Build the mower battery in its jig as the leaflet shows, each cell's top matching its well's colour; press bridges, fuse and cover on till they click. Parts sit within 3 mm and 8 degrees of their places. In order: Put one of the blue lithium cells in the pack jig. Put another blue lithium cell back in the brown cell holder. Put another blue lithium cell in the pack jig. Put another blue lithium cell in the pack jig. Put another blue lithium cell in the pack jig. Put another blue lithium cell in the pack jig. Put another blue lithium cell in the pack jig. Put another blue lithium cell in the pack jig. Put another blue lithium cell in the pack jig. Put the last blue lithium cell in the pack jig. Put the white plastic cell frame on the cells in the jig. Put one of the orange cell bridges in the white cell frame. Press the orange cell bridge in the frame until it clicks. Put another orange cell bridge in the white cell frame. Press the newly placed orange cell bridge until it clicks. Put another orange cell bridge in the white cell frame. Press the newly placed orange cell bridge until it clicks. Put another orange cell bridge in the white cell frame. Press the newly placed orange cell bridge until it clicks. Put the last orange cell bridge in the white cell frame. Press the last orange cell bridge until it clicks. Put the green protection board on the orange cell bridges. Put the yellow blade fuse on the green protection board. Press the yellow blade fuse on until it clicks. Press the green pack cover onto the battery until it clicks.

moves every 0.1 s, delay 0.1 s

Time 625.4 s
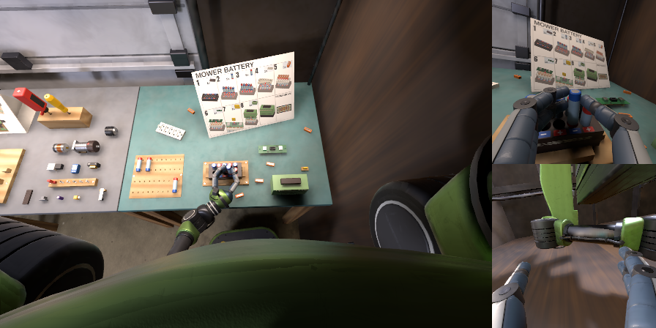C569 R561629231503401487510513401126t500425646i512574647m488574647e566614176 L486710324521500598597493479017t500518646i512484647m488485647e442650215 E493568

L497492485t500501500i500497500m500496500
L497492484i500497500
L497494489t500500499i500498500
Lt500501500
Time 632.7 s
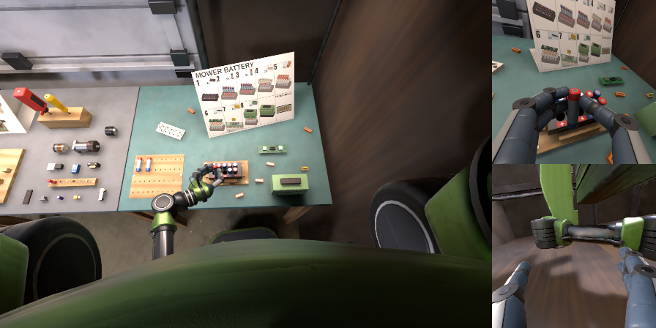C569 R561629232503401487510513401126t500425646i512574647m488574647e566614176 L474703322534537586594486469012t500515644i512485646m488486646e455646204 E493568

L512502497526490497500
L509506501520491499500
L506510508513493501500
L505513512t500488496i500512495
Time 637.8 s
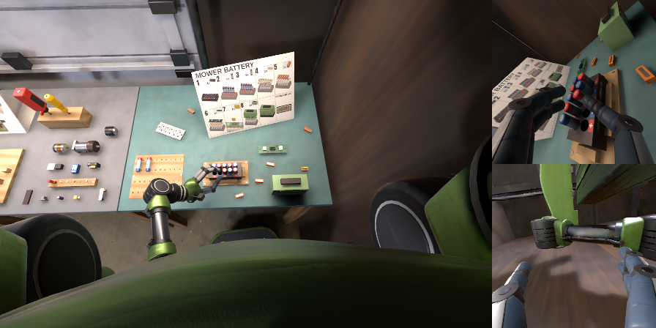C569 R561629231503401487510513401126t500425646i512574647m488574647e566614176 L473709319577524560516583446025t500521645i512479647m488480646e454651220 E493568

L426498510504518539500
L424500513501519538500
L424502516498521536500
L425504518496522535500
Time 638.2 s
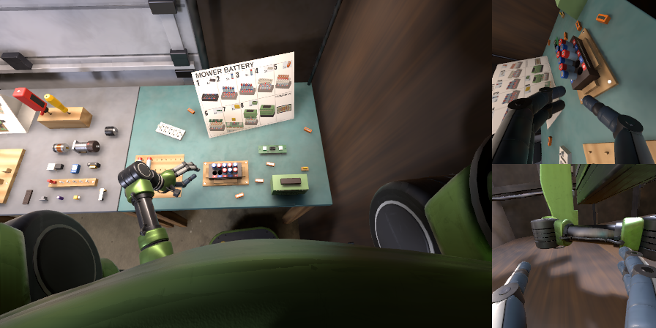C569 R561629231503401487510513401126t500425646i512574647m488574647e566614176 L448710322570555546467582453025t500521645i512479647m488480646e452652228 E493568

L426505519494523534500
L428505520493524535500
L430505519492524535500
L436506517492524536500
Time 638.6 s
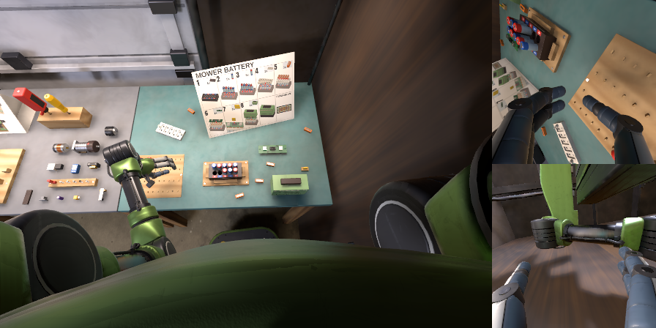C569 R561629231503401487510513401126t500425646i512574647m488574647e566614175 L422712327552582526427558463025t500521645i512479647m488480646e445653242 E493568

L444508515491524536500
L456510512492523534500
L468512510492520530500
L481516506495514521500
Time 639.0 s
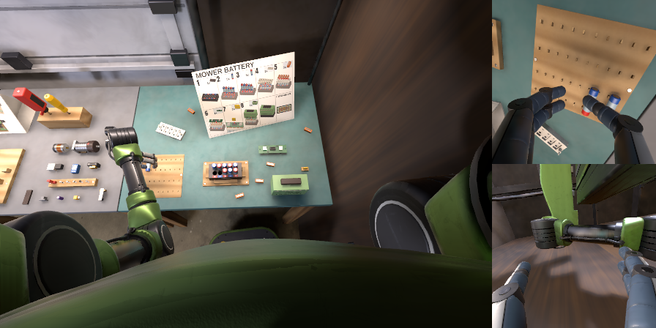C569 R561629231503401487510513401126t500425646i512574647m488574647e566614175 L401715331519598506403520483025t500521645i512479647m488480646e442652252 E493568

L491518504497508512500
L498515502499504505500
L500508501
hold
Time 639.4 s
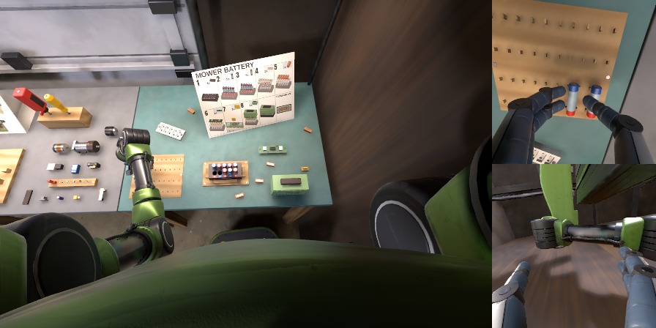C569 R561629231503401487510513401126t500425646i512574647m488574647e566614175 L395720333501600500400501495025t500521645i512479647m488480646e442651254 E493568

hold
hold
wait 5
L501499499
hold
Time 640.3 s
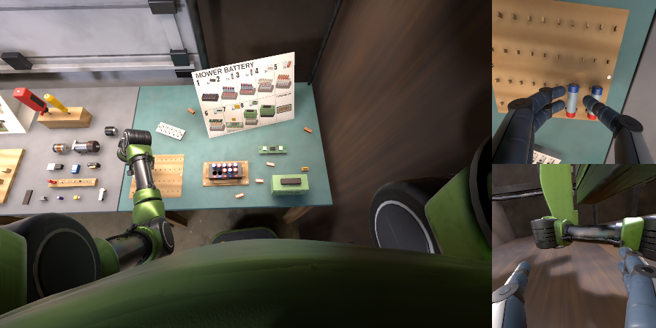C569 R561629231503401487510513401126t500425646i512574647m488574647e566614175 L395721333501600500400501496025t500521645i512479647m488480646e442651254 E493568

hold
hold
L501507499
L502515498500501501500
L502518498
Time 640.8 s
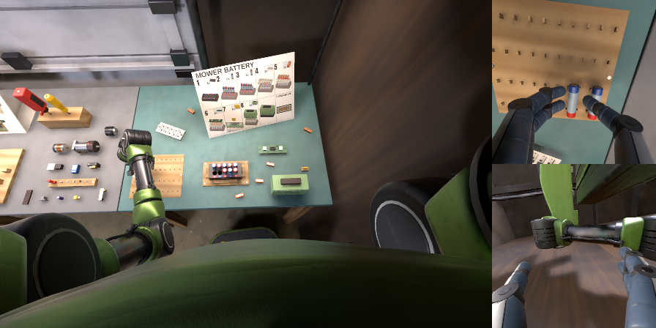C569 R561629231503401487510513401126t500425646i512574647m488574647e566614175 L396721333501600500400501496025t500521645i512479647m488480646e442651253 E493568

L501517499
hold
L500505500
hold
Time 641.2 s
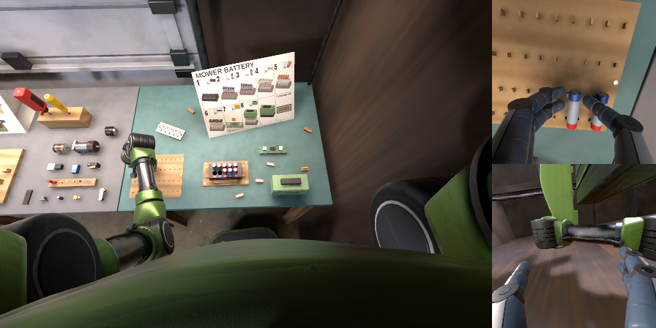C569 R561629231503401487510513401126t500425646i512574647m488574647e566614175 L396727332500600500400500497025t500521645i512479647m488480646e442651254 E493568

hold
hold
Lt500496500i500505500m500504500
L500500501
Li500505500m500504500
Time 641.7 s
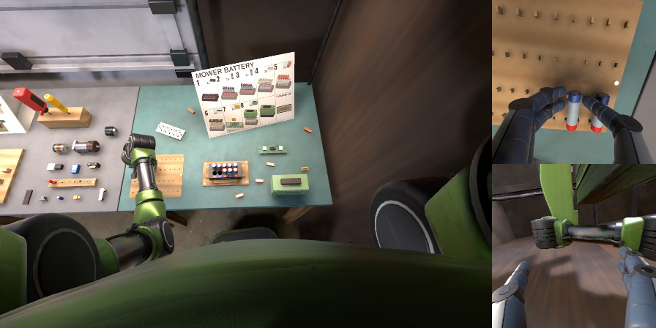C569 R561629231503401487510513401126t500425646i512574647m488574647e566614175 L396727332500600500400500497022t500520645i512481647m488481646e442651254 E493568

Lt500502500i500505500m500504500
Li500501500m500504500
Lm500504500
Lm500505500
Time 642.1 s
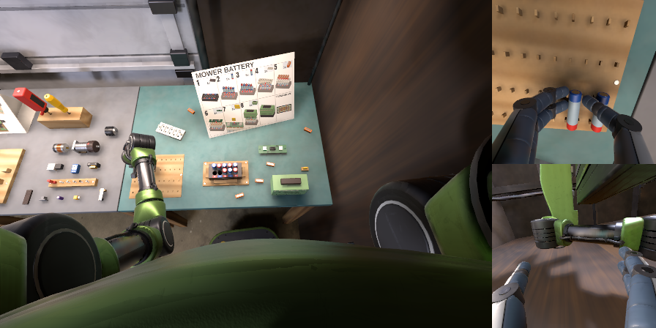C569 R561629231503401487510513401126t500425646i512574647m488574647e566614175 L396727333500600500400500497019t500521645i512484647m488485646e442651254 E493568

Lt500497499i500503499m500502499
L500499500t500491497i500508497m500506497
Lt500485494i500513495m500511495
L500497500t500487496
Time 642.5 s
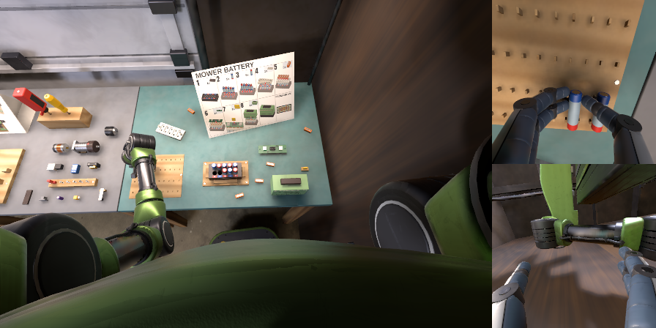C569 R561629231503401487510513401126t500425646i512574647m488574647e566614175 L396727333500600500400500497014t500518644i512487646m488487646e442651254 E493568

L500495500501499500500t500488496m500512496
L501490500501498499500t500493498i500507498m500508497
L503487500502496497500
L509486501505489491500
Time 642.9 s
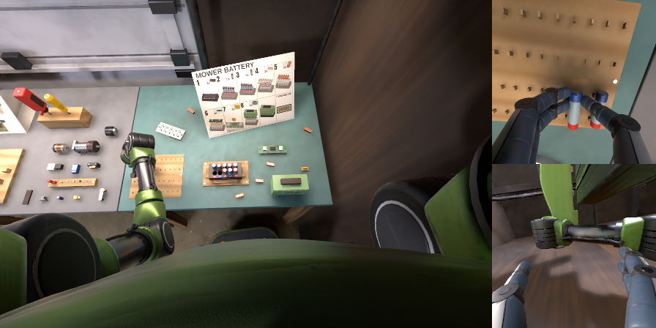C569 R561629231503401487510513401126t500425646i512574647m488574647e566614175 L396725332500600501400500496012t500517644i512488646m488488646e442651253 E493568

L516487501508481484500
L526489503512475478500t500491497m500509497
L536491504515471474500i500508497
L546493506516470472500
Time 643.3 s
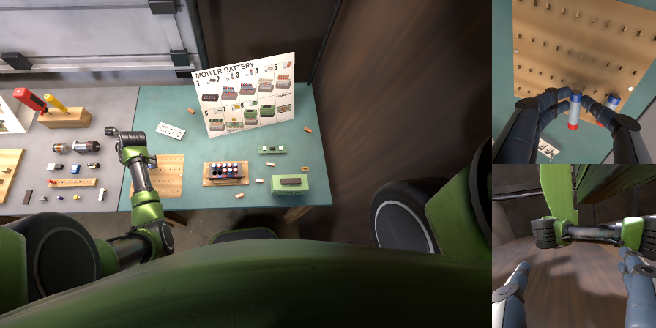C569 R561629231503401487510513401126t500425646i512574647m488574647e566614175 L403721333517598513405520475012t500518644i512488646m488488646e442652252 E493568

L553493507515469470500t500489496i500509497m500510496
L559493508512469469500t500488495i500510496m500511495
L562492509510469467500t500486495i500511496m500512495
L565491509507469466500
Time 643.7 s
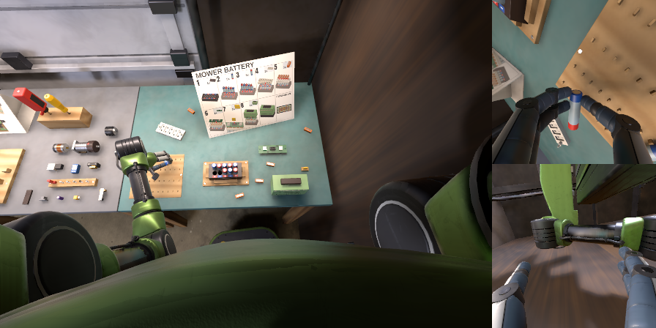C569 R561629231503401487510513401126t500425646i512574647m488574647e566614175 L421718337539583539432555451012t500517644i512488646m488488646e444652245 E493568

L565489507506470466500
L563486504506470466500
L561482498506470465500
L558477491506471464500
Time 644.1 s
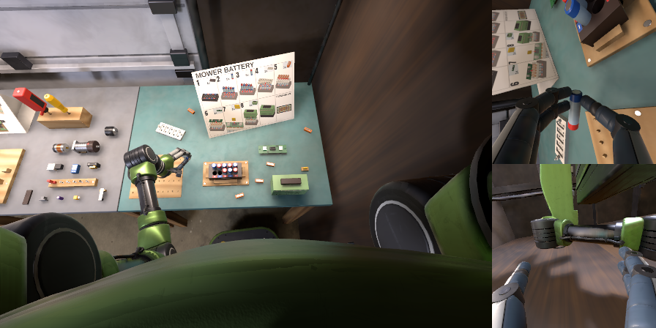C569 R561629231503401487510513401126t500425646i512574647m488574647e566614175 L443714340549562561479577440012t500517644i512488646m488489646e448653237 E493568

L555473484505473463500
L551472475504475461500
L546473468504477459500
L536478464504478459500
